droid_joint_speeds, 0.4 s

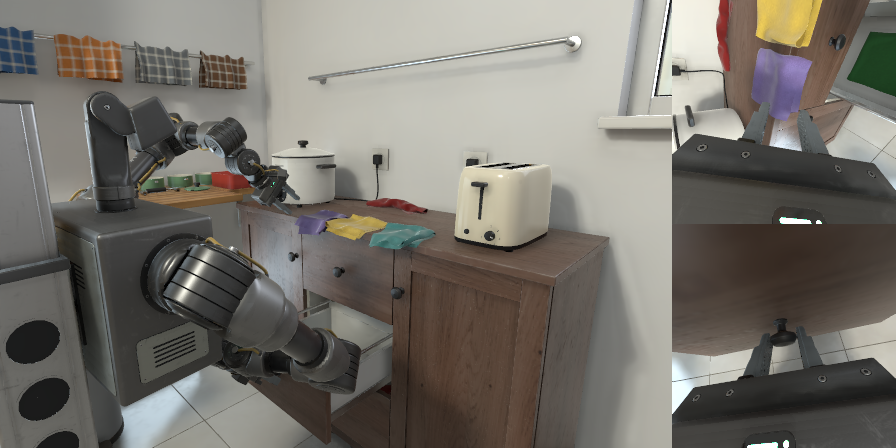R joints 47 4 -108 109 7 -108 106, 396 22 421, 71 -6 -71, -9 -100 -1, 34. L joints 126 23 -95 116 -82 -16 89, 588 124 868, 76 -7 -65, -64 6 -76, 40. Torso joints 376. Base. Camera -224 -755 1080, 74 64 -23, 65 -76 -1

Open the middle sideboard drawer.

[0.00, -0.02, -0.05, 0.04, -0.01, -0.06, 0.06, 1.00, 0.00, 0.00, 0.00, 0.00, 0.00, 0.00, 0.00, 0.64, 0.000, 0.000, 0.000, 0.000]
